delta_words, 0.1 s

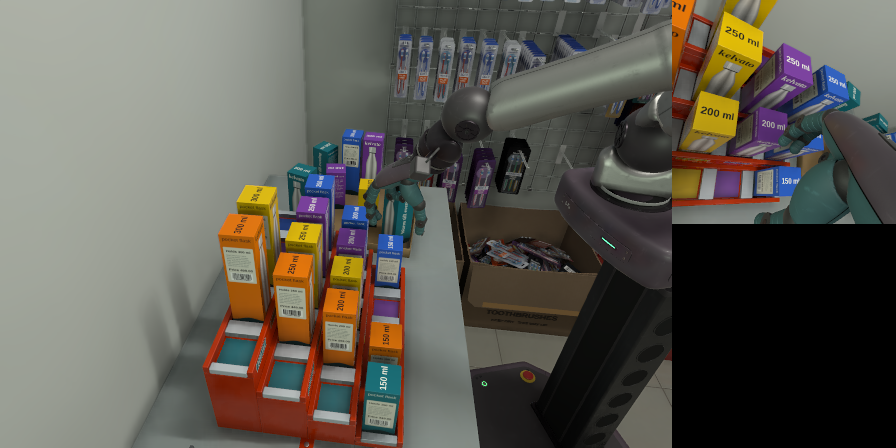R 111 461 644, 12 99 -1, -83 11 55, 71, tips 15 4 125, 24 90 126, 6 90 125, -10 40 66, -21 39 60. Base. Camera 721, 1 59 81, 100 -1 0

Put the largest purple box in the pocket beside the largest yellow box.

R right 2 down 1 away 74 tipaway 1 cw 11 tipleft 1 close 1t499500500i500500500m500501500r500500500l500500500 B500500500
